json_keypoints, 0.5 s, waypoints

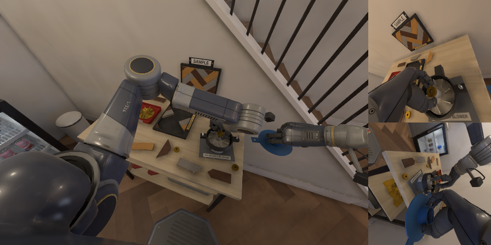R 497 -224 157, 56 13 -82, -22 98 0, 45, tips 15 15 124, 23 75 125, 6 75 126, -10 43 56, -22 42 51. L 484 -12 119, 1 -1 -100, -86 -51 0, 30, tips 15 -24 125, 24 -69 125, 6 -70 125, -10 -40 66, -21 -38 59. Base. Head 20 47. Camera 108 25 556, 64 24 -73, 34 -94 0
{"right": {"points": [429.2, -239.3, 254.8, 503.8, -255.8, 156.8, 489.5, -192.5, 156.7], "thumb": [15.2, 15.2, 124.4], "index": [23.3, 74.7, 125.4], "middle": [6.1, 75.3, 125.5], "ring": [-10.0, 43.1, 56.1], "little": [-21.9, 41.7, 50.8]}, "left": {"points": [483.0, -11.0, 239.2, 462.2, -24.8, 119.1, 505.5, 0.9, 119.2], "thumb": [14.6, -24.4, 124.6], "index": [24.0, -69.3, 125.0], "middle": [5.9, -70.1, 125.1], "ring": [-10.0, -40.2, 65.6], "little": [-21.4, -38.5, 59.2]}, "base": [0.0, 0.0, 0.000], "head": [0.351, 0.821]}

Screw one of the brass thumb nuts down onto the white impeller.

{"right": {"points": [429.1, -239.1, 255.0, 502.1, -248.3, 157.0, 491.1, -199.5, 156.9], "thumb": [16.6, 38.1, 120.0], "index": [23.0, 63.6, 123.3], "middle": [6.6, 64.2, 122.5], "ring": [-10.2, 43.0, 56.0], "little": [-21.2, 40.8, 51.4]}, "left": {"points": [482.3, -11.9, 239.2, 475.0, -23.7, 119.2, 490.7, 0.2, 119.3], "thumb": [14.8, -30.7, 123.9], "index": [23.3, -65.9, 125.4], "middle": [5.9, -64.9, 125.3], "ring": [-10.0, -40.2, 65.5], "little": [-21.1, -38.5, 59.2]}, "head": [0.350, 0.821]}
